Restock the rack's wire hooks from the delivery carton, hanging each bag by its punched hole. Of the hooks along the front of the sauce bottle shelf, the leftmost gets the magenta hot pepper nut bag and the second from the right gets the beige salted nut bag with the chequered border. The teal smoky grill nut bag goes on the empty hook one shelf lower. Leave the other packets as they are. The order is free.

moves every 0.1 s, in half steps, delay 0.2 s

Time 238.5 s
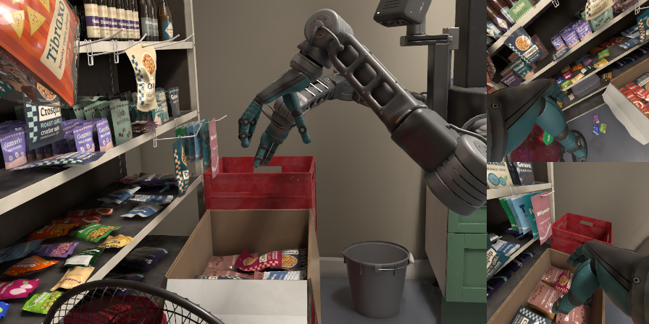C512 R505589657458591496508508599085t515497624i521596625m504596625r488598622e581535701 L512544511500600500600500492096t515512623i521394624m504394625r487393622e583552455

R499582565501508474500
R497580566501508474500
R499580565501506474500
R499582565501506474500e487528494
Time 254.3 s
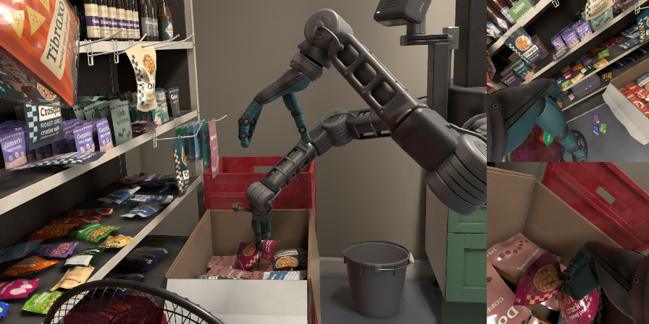C512 R504665691500600500508500600002t515527624i522543623m505545624r487547621e573568696 L512544511500600500600500492096t515512623i521394624m504394625r487393622e583552455

hold
hold
hold
hold
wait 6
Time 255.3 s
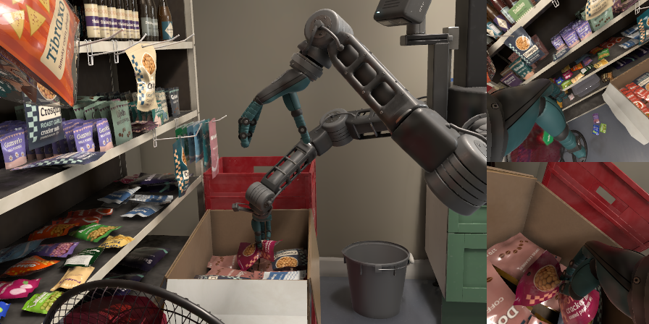C512 R504665691500600500508500600001t515527624i522543623m505545624r487547621e573568696 L512544511500600500600500492096t515512623i521394624m504394625r487393622e583552455

hold
hold
hold
hold
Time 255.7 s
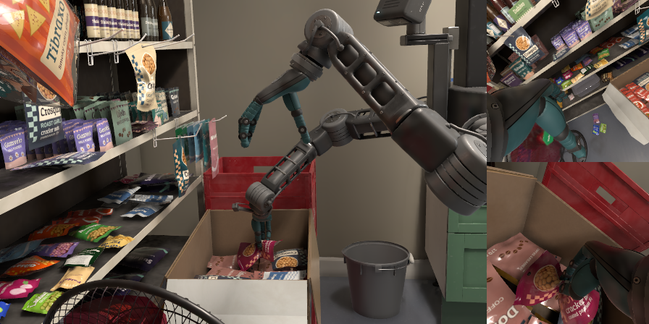C512 R504665691500600500508500600001t515527624i522543623m505545624r487547621e573568696 L512544511500600500600500492096t515512623i521394624m504394625r487393622e583552455

hold
hold
hold
hold
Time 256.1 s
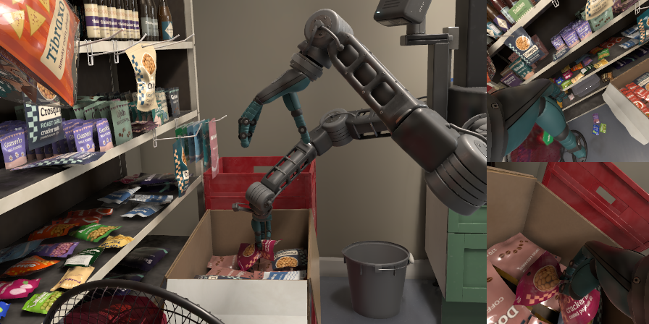C512 R504665691500600500508500600001t515528624i522543623m505545624r487547621e573568696 L512544511500600500600500492096t515512623i521394624m504394625r487393622e583552455

hold
hold
hold
hold
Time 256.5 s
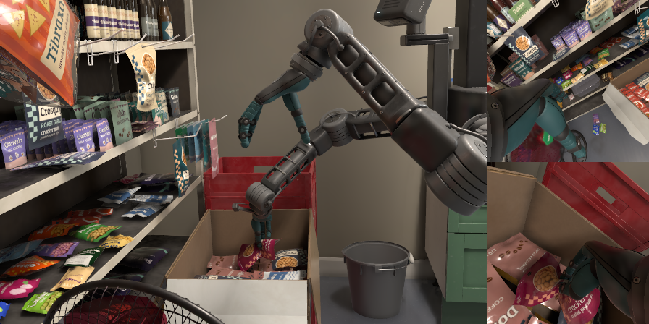C512 R504665691500600500508500600002t515527624i522543623m505545624r487547621e573568696 L512544511500600500600500492096t515512623i521394624m504394625r487393622e583552455

hold
hold
hold
hold
